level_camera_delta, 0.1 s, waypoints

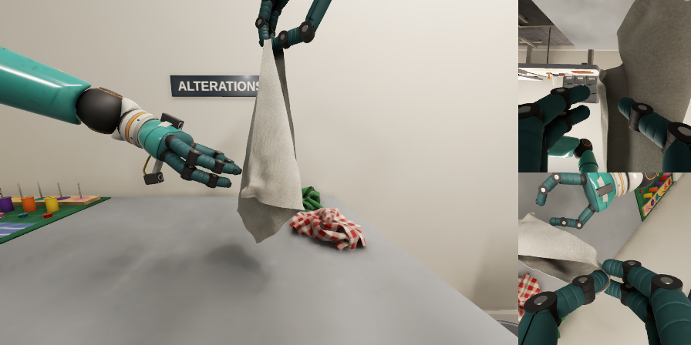R 21 -151 318, -60 72 35, -63 -69 36, 0, tips 0 -6 142, 12 6 145, -12 4 145. L -50 55 278, 90 42 -13, 14 0 99, 28, tips 0 22 145, 12 -23 146, -12 -23 146. Base. Head 0 12. Camera 1019, 0 20 98, 100 0 0

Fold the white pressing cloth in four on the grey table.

R499500499500501500500t500519489i500484492m500485492 L521509497500499501501t500501500i500499500m500499500 B500500500 E500504
